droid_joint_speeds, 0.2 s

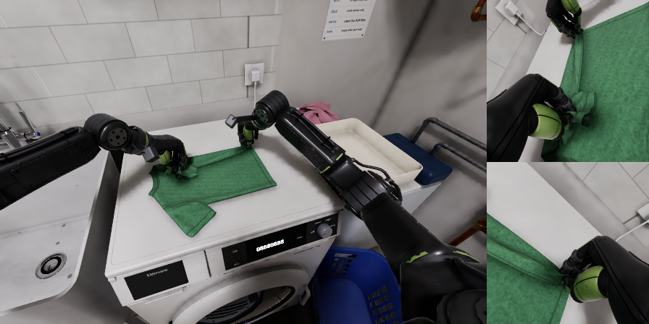R joints 58 30 -40 81 39 -77 23, 642 -212 878, 5 1 -100, 99 11 5, 0, tips 13 46 121, 22 57 126, 4 58 126, -13 56 122, -28 57 109. L joints 87 27 -90 78 90 -47 -3, 590 19 885, 5 -6 -100, -58 81 -8, 0, tips 11 -48 121, 21 -58 125, 3 -60 127, -13 -56 122, -28 -57 109. Torso joints 339. Base. Head -18 42. Camera 103 -26 1314, 71 -23 -67, -31 -95 0

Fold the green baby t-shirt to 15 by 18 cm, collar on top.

[-0.01, 0.02, 0.01, 0.04, 0.00, -0.02, 0.02, 0.80, 0.001, -0.049, 0.007, -0.002, 0.027, -0.001, 0.002, 0.021, -0.002, 0.000, 0.017, 0.000, 0.000, 0.007, 0.000, 0.00, 0.04, 0.00, 0.04, 0.00, 0.00, 0.00, 0.79, 0.006, 0.051, 0.006, 0.000, -0.027, 0.002, 0.001, -0.020, -0.003, 0.000, -0.012, 0.000, 0.000, -0.012, 0.001, 0.000, 0.000, 0.000, 0.00, 0.00, 0.00]
